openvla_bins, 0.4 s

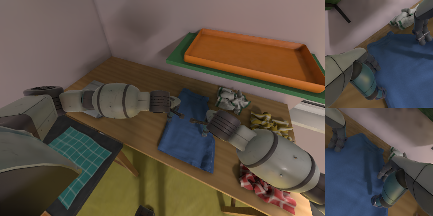R 235 109 658, 0 63 78, 43 -70 57, 61, tips 21 17 153, 30 99 155, 6 99 155. L 59 40 715, 0 62 78, -43 71 -56, 62, tips 22 -17 153, 30 -99 155, 6 -99 155. Base. Head 26 52. Camera 631, 0 -62 -78

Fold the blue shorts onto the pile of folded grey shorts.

128 130 131 129 129 129 132 128 128 128 128 128 128 128 128 128 128 130 131 128 128 128 133 128 128 128 128 128 128 128 128 128 128 128 128 128 128
